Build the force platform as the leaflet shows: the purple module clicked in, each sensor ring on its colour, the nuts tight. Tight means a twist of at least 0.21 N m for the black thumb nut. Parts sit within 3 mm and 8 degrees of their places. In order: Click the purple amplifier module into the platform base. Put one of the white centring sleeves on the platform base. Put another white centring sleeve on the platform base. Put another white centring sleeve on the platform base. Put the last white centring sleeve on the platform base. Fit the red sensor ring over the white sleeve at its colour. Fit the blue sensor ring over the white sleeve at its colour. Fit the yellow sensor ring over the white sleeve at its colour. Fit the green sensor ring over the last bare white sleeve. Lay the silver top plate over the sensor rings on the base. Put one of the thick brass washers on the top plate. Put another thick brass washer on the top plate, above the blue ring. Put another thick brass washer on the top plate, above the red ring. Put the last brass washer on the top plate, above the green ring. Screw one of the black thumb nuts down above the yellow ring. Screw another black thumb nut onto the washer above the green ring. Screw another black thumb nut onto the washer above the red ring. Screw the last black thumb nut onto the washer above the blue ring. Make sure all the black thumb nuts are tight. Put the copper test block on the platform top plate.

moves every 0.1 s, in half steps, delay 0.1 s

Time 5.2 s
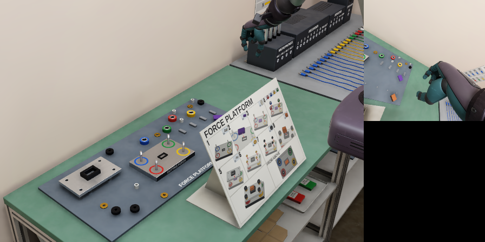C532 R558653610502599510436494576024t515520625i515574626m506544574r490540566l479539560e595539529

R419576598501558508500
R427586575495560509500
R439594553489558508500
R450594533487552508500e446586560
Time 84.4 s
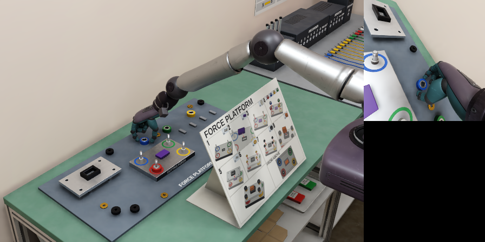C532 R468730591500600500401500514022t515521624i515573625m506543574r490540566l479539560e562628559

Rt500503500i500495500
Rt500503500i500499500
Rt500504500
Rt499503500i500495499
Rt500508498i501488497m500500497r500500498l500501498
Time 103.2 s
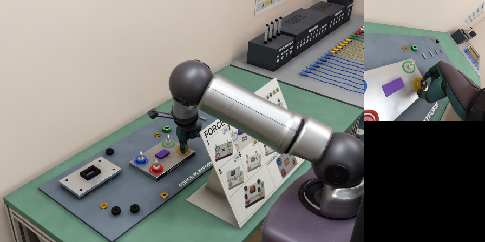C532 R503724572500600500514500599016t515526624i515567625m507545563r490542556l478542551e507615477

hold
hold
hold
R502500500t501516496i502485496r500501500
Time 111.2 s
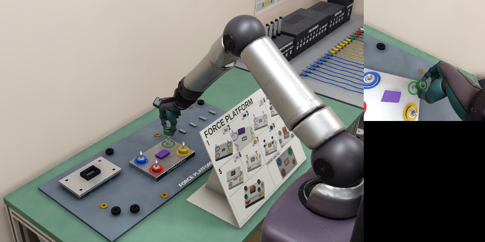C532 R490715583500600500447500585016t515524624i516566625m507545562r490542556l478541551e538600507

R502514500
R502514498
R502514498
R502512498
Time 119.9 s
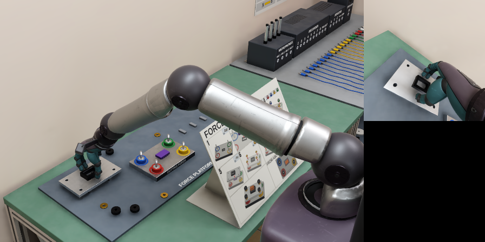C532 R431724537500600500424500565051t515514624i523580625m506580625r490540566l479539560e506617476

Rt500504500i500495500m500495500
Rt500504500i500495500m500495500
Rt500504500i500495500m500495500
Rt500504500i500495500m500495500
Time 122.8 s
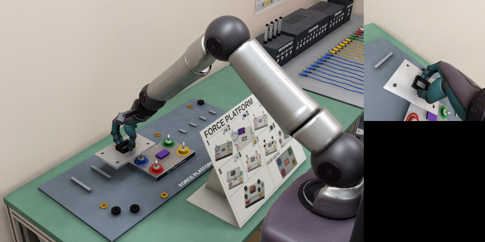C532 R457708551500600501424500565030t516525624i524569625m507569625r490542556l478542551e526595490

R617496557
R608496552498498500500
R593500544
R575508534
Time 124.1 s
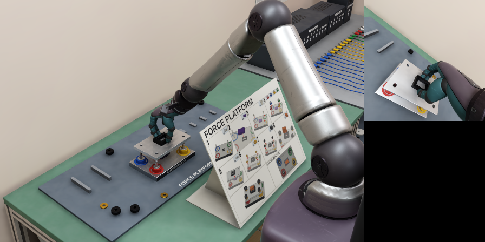C532 R486710565500600500423500564030t516525624i524569625m507569625r490542556l478542551e552591509

R500510500
R500510500
R500510500
R502510498
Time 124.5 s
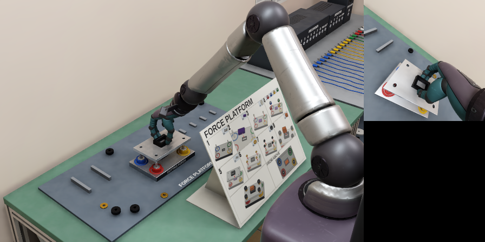C532 R486712565500600499424501565030t516525624i524569625m507569625r490542556l478542551e551593510

R502510498
R502510498
R502510498
R502510498
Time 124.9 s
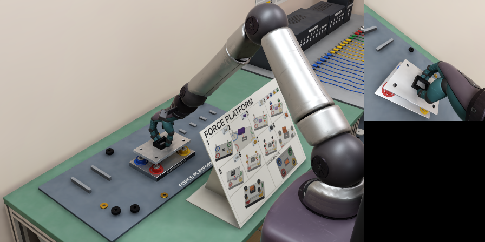C532 R486714565500600499424500566030t516525624i524569625m507569625r490542556l478542551e550594511

R502510500
R502510500
R502512500
R502512498
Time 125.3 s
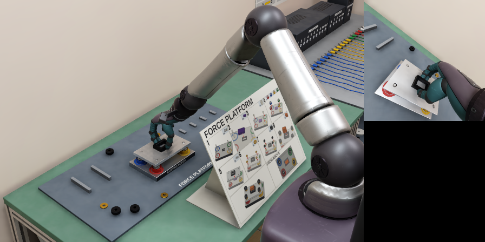C532 R486716565500600499424500565030t516525624i524569625m507569625r490542556l478542551e550596512

R502510498
R502508500
R502504500t506540482i497479493r500501499
hold
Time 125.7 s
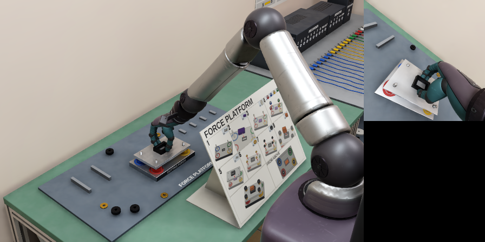C532 R486719565500600499424500565030t516525624i524569625m507569625r490542556l478542551e550598513

hold
hold
R502500500t504531489i498484496m498484494
Rt501511498i499494499m499494499
Rt500499500i500501500m500501500
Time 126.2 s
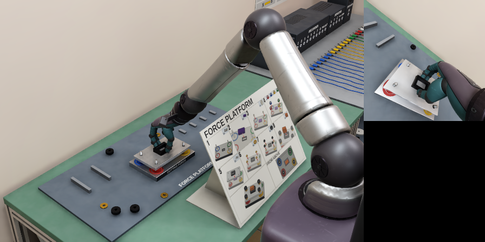C532 R486719565500600500424500565030t516525624i524569625m507569625r490543556l478542551e550598514

Rt500497500i500503500m501503500
Rt500496500i500505500m501505500
Rt499489499i500512499m500511499r500498504l501498503
Rt499491500i500507500m499507500r500499503l500499503
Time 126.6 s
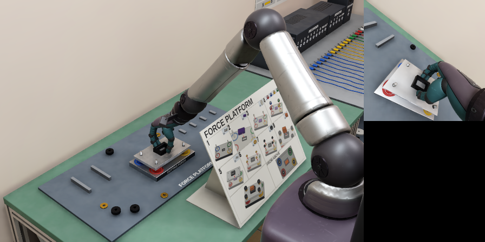C532 R486719565500600500424500565037t516521625i524573626m507573625r490543556l478542551e550598514

Rt499495500i500503500m499503500r500498507l501498505
Rt500501500r500499504l500499503
R502498498t500502500l500500502
Rr500500502l500500502
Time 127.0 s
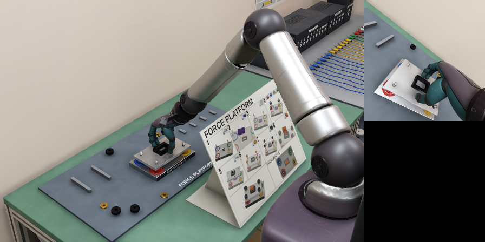C532 R486720565500600499424500565049t515515624i524579625m507579625r490540563l478540556e550598514

Rr500500502
R502494498r500500502
R502480498r500500502l500500502
R502464498r500500502
R502452500
R502448500l501499501
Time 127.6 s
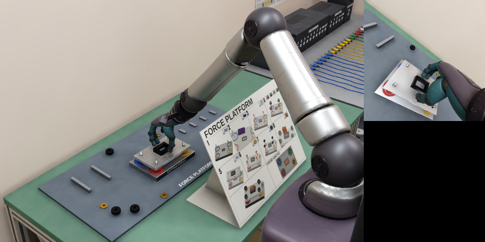C532 R486718565500600499424500566049t515515624i524579625m507579625r490540565l478540559e550597513

R502460498
R500476498
hold
hold
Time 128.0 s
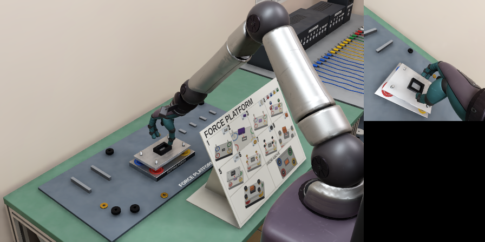C532 R486711565500600500424500565049t515515624i524579625m507579625r490540566l479539560e551592509

hold
hold
Ri500501500m500499500
Rt499494501i498508501m499489495
Rt499484501i495518501m498474480
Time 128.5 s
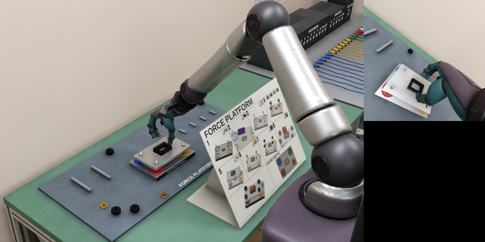C532 R486711565500600499424500565049t515514624i524579625m507578625r490540566l479539560e550592509

Rt500477499i495520499m499468461
Rt501480498i494518497m501478457
Ri496510497
Rm501499489
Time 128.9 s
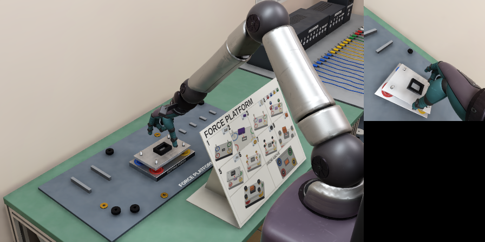C532 R486711565500600499424500565068t515490624i517603625m506544582r490540566l479539560e550592509

Rm500500496
Rt500499500
R502498502500502500500t499509501i499490502
R499498520500508500500t499511501i499481497
R494498545500518500500t500514501i500483496
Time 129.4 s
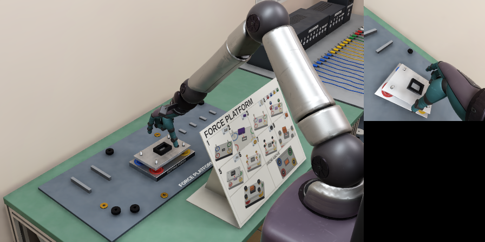C532 R486711565500600499425500566070t515489623i516603624m506544574r490540566l479539560e550592509

R489500582502532500500i500486487
R485498611502546502500i501489485e395554468
R480500634502554502500i501490489e376582463
R477500642504560501500t500500497i501491495e372612467
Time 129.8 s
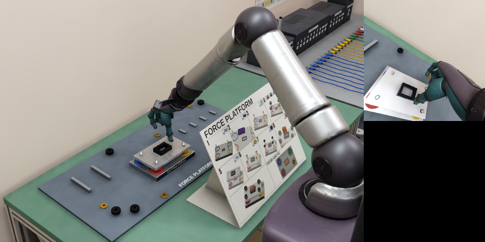C532 R485711576500600499435501576043t515504626i515580613m506544574r490540566l479539560e541596507

R476522635504560501500t500505493i500497499e382646478
R477548614504558501500t501511486i501497500
R482566575504548501500t500511484
R487570540504538499500t500509488i500498500
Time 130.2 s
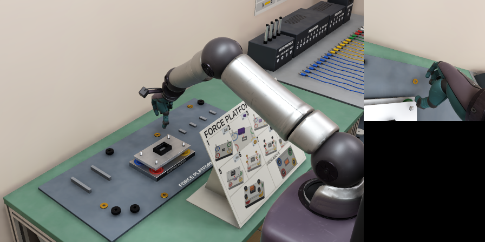C532 R482714598499600500463500593033t516510618i517573608m506544574r490540566l479539560e523616503

R494550515504524499500t501508494
Rt500503501i501494498m500500499r500500499l500500499
R502510500502506500500t500502500i500500499m500499500r499500500
Rt500503499i501497499m500500499r500500499
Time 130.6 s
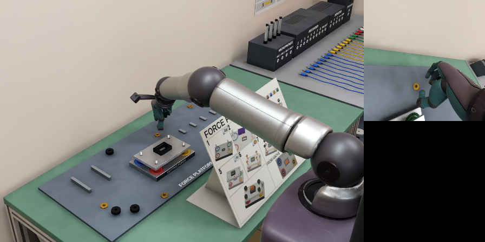C532 R480723603500600501478499598021t517521607i517570607m506544574r490540566l479539560e517631502

Rt501510496i501493498m500500497r500500497l500501498
R502500500t501502499i500502501m500500501r500500501l500500501
Rt500499500m500500501l500500501
R502502500i499506502m500500502r500500502
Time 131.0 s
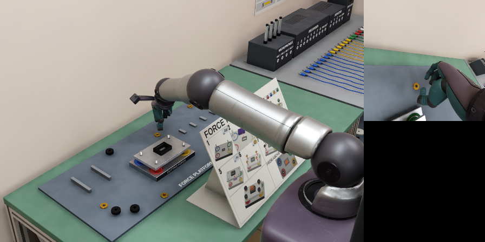C532 R480724603500600502480498598013t517526605i518565606m506544572r490540564l479539558e517632502

R502518500
R502536500
R502552500
R502558500
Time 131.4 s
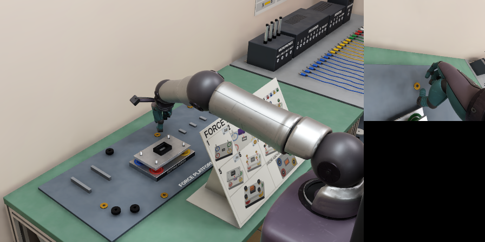C532 R480726603500600502480498598019t517523606i517571608m506544574r490540566l478539560e517634502

R502552500
R502538500
R502522500
hold
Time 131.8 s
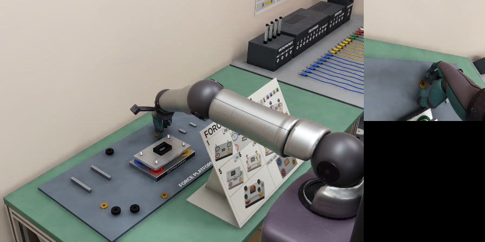C532 R480734603500600502480498598019t517523606i517571608m506544574r490540566l478539560e517641503

hold
hold
Rt501505500i500495500
hold
hold
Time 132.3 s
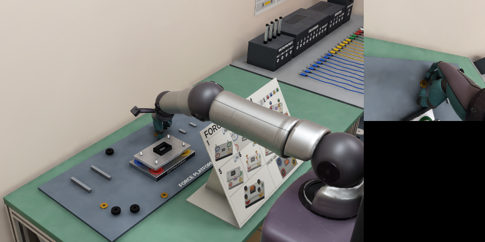C532 R480735603500600502480498598019t517523606i517570607m506544574r490540566l478539560e517642504

Ri500495500
hold
Rt500502501i500496501
Rt500503501i500495501
Rt500504500
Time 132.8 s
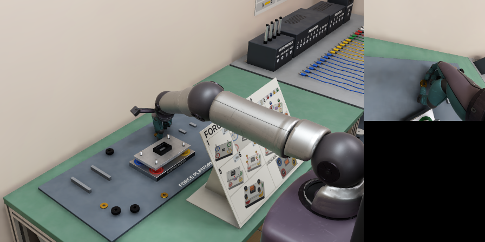C532 R480735603500600502480498598012t517527606i518564607m506543574r490540566l478539560e517642504

Rt501504500i501495500
Rt500500499i500499499
Rt501502498i501496498m500500499r500500499l501500499
Rt500503498m500500497r500500497l501500497
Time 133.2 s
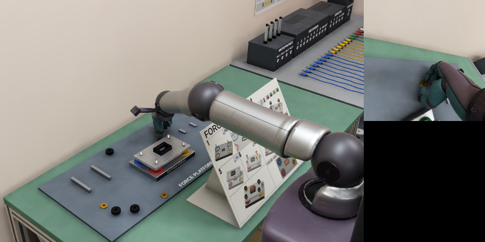C532 R480735603500600502480498598009t517529606i518562608m506543574r490540566l478539560e517642504

hold
Rm500500497r500500497
R502502498t500502499m500500497r500500497l500500498
R502496498m500500497l500500498
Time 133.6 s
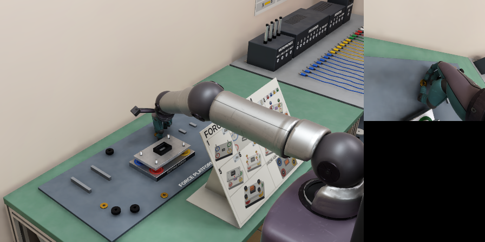C532 R480735603500600502480498598008t518530606i518563608m506544570r490540563l479539557e517642504

R502486498
R502476498m500500497r500501498l500501498
R502464498
R502448498500504500500t500503498i501494497m500500497r500501498l500501498
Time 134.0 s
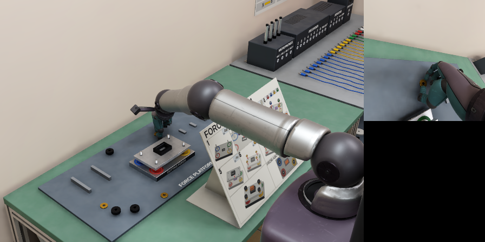C532 R480733603500600502480498598008t518530607i518563608m506544567r490540560l479540554e517640503

R503434495500510500500
R514418484500520500500m500501498r500501498l500501498
R527414464500530500500
R546428437500536500500
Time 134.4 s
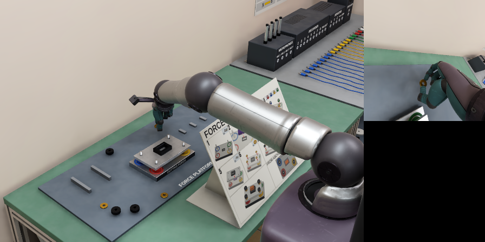C532 R480723602500600502486498599008t518530607i518562608m506544564r490541558l478541552e516634501

R565452414500540500500m500501499r499501498l500501499
R577474399500542500500e453452393
R582488394500542500500e457466391
R581496398500540500500e462482398
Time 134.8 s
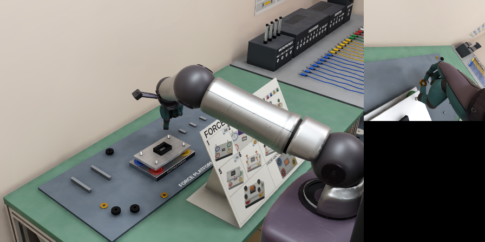C532 R490716589500600502507498600009t518530607i518562608m506545563r490542556l478542551e509623487

R574502407500538498500e469490409
R562508423498532498500e476502429
R548512439498524498500
R531512461498516500500
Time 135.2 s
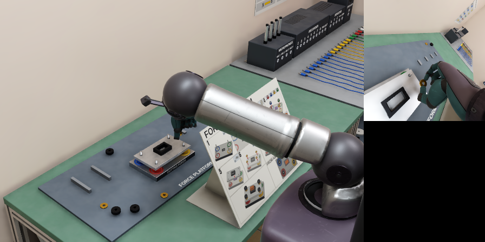C532 R501716575500600502526498596009t518530607i518562608m506545563r490542556l478542551e504619472

R518508481500508500500
hold
hold
R504500499
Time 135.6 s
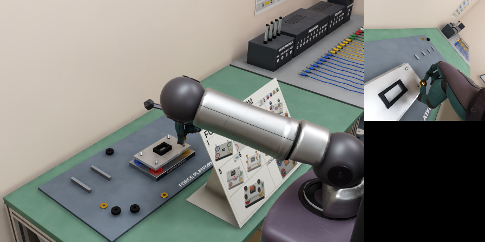C532 R503717572500600502531498595009t518530607i518562608m506545563r490542556l478542551e503620468

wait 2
R504504499497500506500
R506506499495500511500
R506510501496500513500
R504510499
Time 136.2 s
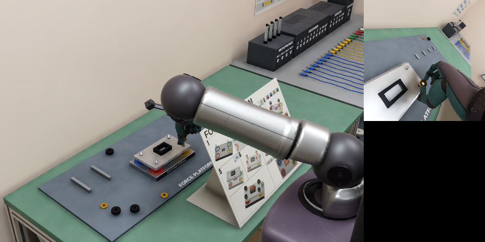C532 R503718571498600501531500595009t518530607i518562608m506545563r490542556l478542551e503619469

R504512499
R502512498
R502512500
R502512500
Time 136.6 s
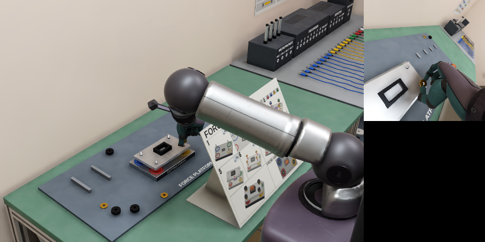C532 R504720571494600500531502595009t518530607i518562608m506545563r490542556l478542551e505617472

R502514500
R502514500
R502514500
R502512500
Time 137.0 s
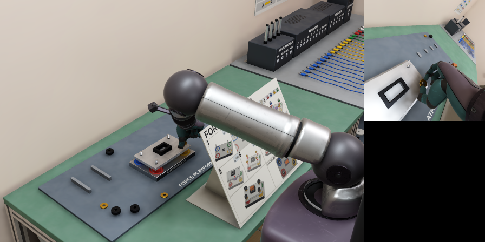C532 R503722571494600500531502595009t518530607i518562608m506545563r490542556l478542551e504619472

R502510500
hold
hold
hold
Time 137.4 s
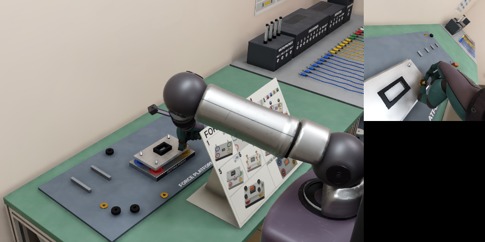C532 R503724571494600500531502595009t518530607i518562608m506545563r490542556l478542551e504620473

hold
Rt499501499i500497499
Rt500500501i500499500
Rt500498500i500502500
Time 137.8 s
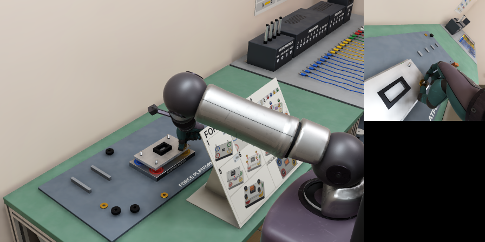C532 R503724571494600500531502595009t518530607i518562608m506545563r490542556l478542551e504620473

Rt500495500i500505500
Rt499492501i499509500m500499503r500499502l500499501
Rt499494500m500498506r501497503l501498505
Rm500498508r500499506l500499503
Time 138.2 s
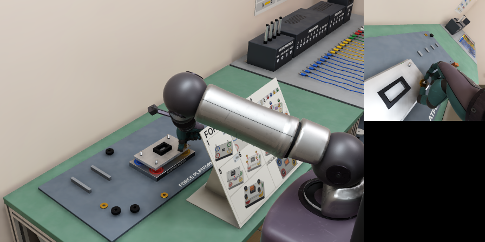C532 R503724571494600500531502595016t517525607i518567608m506545564r490542556l478542551e504620473

Rt500500499m500499507r500499504l501499506
R502484500m500500505r500500503l501499504
R499462496r500500502
R487438482r500500502l500500502
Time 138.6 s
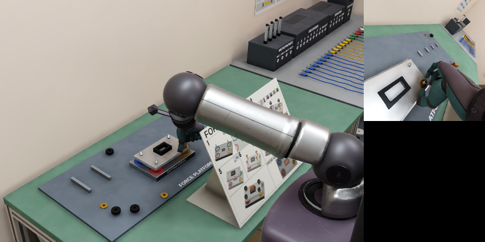C532 R503724571494600500531502595020t517523607i517571608m506543573r490540562l479540557e504620473

R466422458500500498500r500500502l500500502
R438428430r500500502
R414450403501500496500r500500502
R400474387m500500501
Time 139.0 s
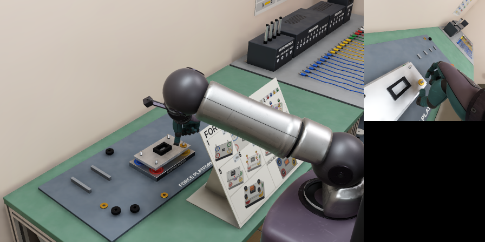C532 R499714566495600500531502595020t517523607i517571608m506543574r490540565l478539560e504615465

R392490378
R390496376500500498500
R390498376499500496500e493548388
R390498376e498548397
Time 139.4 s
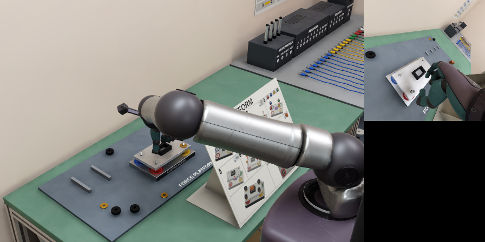C532 R482711548496600501531501595020t517523607i517571608m506543575r490540566l479539560e501618445

R390500376501500496500e502548409
R390500374e505542421
R390500374e505542435
R395514381500500498500
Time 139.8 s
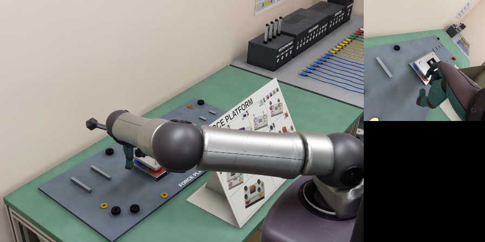C532 R467711531498600501531500595020t517523607i517571608m506543575r490540566l479539560e501625430

R406540392499500496500
R428562417
R454574446
R480566472500500500500
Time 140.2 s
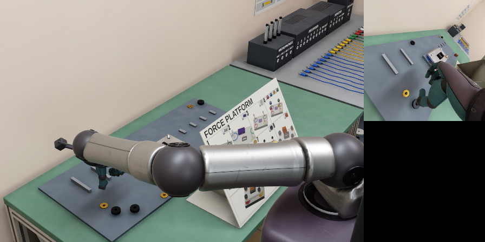C532 R449715511500600502531498595020t517523607i517571608m506543575r490540566l479539560e501634423

R494542489
hold
hold
hold
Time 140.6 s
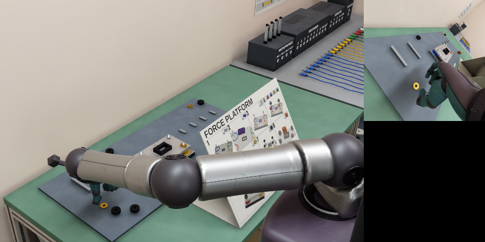C532 R446724507501600502531498595020t517523607i517571608m506543575r490540566l479539560e500640423

hold
R502518502
R503536504
R503554506
